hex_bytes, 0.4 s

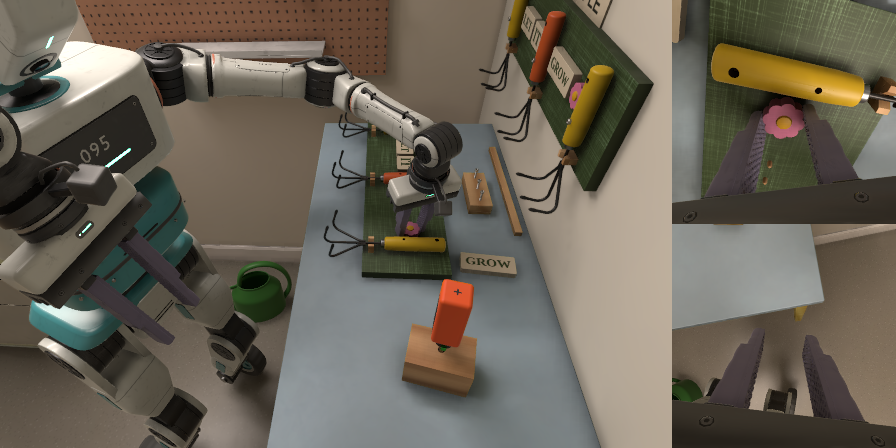R -209 410 260, 34 94 -4, -39 10 -92, 40. L 132 650 617, -7 98 21, -95 0 -30, 39. Base. Camera 1545, -3 71 70, 100 5 0

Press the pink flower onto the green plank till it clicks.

800800800800800800B067FD8077F48037F57FA94E800800800
